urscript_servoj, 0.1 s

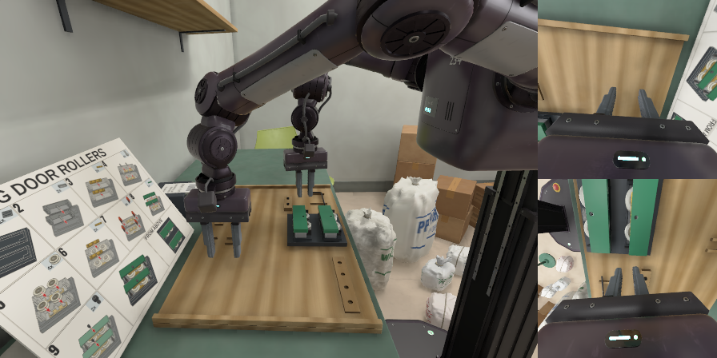R joints 109 27 -115 113 -68 9 -105, 416 -89 903, 0 0 -100, 99 14 0, 19. L joints 108 22 -127 74 -65 24 52, 586 184 904, 0 1 -100, 100 0 0, 40. Torso joints 708. Base. Camera 459 624 1221, 7 -93 -36, -100 -7 -4
servoj([1.8942, 0.4757, -2.0147, 1.9652, -1.1934, 0.1553, -1.8314]) # right
rq_move(212) # right
servoj([1.8859, 0.3921, -2.2209, 1.2929, -1.1387, 0.4143, 0.9017]) # left
rq_move(163) # left
set_torso([0.708])
set_base([0.000, 0.000, 0.0000])

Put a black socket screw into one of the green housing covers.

servoj([1.9221, 0.5757, -2.0795, 1.9234, -1.1796, 0.1678, -2.0452]) # right
